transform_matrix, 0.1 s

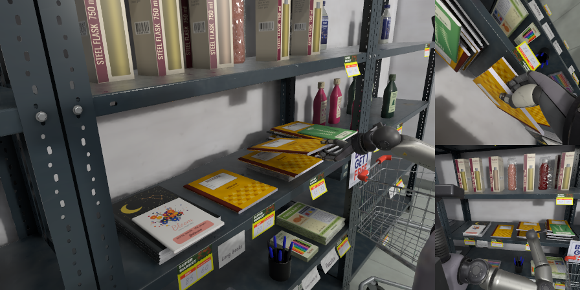R 504 -410 122, 98 -2 21, 21 -1 -98, 5, tips 14 40 102, 17 57 104, 3 58 104, -10 57 102. Base. Camera 57 502 459, 68 -65 -32, -70 -71 -5
matrix: -0.022 0.215 0.976 0.504 -1.000 -0.007 -0.021 -0.410 0.002 -0.977 0.215 0.122; gripper: 0.005; thumb: 0.014 0.040 0.102; index: 0.017 0.057 0.104; middle: 0.003 0.058 0.104; ring: -0.010 0.057 0.102
base: 0.000 0.000 0.000

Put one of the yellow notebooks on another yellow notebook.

matrix: -0.022 0.229 0.973 0.503 -1.000 -0.004 -0.022 -0.410 -0.001 -0.973 0.229 0.122; gripper: 0.000; thumb: 0.018 0.067 0.085; index: 0.017 0.042 0.100; middle: 0.004 0.047 0.101; ring: -0.010 0.054 0.101
